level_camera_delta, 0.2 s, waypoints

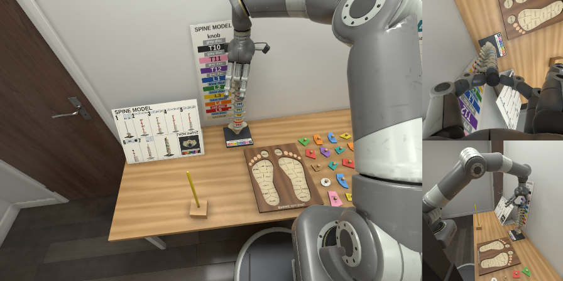R 85 483 719, 0 100 0, -29 0 -96, 24, tips 0 -24 159, 30 120 161, 0 23 161, -30 122 159. Base. Camera 858, -6 77 63, 100 8 0

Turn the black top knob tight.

R500501500500513500486t500499498i500501499m500495496r500498501
